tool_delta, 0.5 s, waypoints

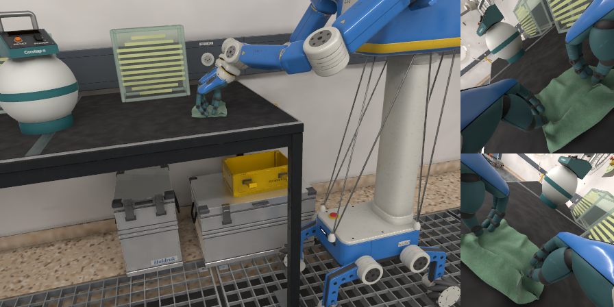R -98 324 1343, 0 99 -13, -100 -1 -9, 8, tips 15 36 125, 21 58 126, 4 58 126. L -90 324 1211, -2 99 14, 100 2 3, 8, tips 15 -35 124, 21 -58 126, 4 -58 126. Base. Camera 1172, -2 37 93, 100 6 0

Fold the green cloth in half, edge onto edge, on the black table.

R500500507500500500501t500499500i500500500m500500500 L500500506500500500501t500500500i500500500m500499500
